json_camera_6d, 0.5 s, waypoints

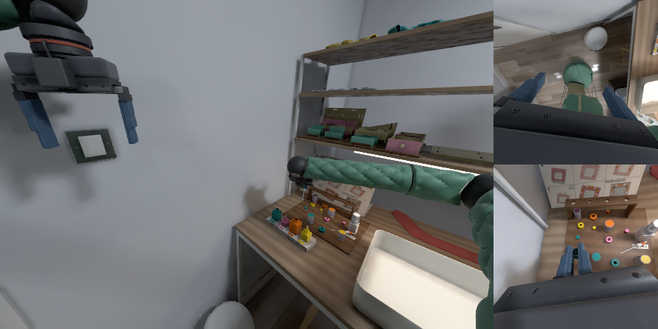R 298 104 844, 41 46 78, 81 21 -55, 9. L -269 -46 288, 0 94 35, 96 -9 26, 110. Base. Camera 623, 0 -94 -35
{"right": {"position": [0.298, 0.104, 0.844], "rotation": [0.418, -0.862, 0.287, 0.808, 0.209, -0.550], "gripper": 0.009}, "left": {"position": [-0.269, -0.046, 0.288], "rotation": [-0.275, -0.339, 0.900, 0.961, -0.095, 0.258], "gripper": 0.110}, "base": [0.000, 0.000, 0.000]}

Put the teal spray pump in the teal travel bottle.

{"right": {"position": [0.173, 0.131, 0.838], "rotation": [0.419, -0.862, 0.287, 0.807, 0.209, -0.552], "gripper": 0.006}, "left": {"position": [-0.269, -0.045, 0.287], "rotation": [-0.275, -0.340, 0.899, 0.962, -0.095, 0.258], "gripper": 0.110}, "base": [0.000, 0.000, 0.000]}
